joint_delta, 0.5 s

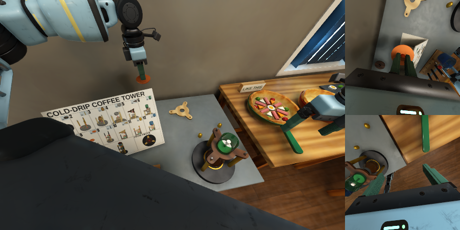R joints 124 56 -95 104 -82 94 -145, 483 -300 1041, 0 0 -100, 24 -97 0, 104. L joints 136 48 -109 92 106 -89 -8, 528 298 1072, 1 0 -100, -76 -65 -1, 13. Torso joints 447. Base. Head 20 52. Camera 161 26 1354, 58 21 -78, 34 -94 0

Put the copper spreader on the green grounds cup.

R503501502501501502500500 L500349532525539527669496 T499
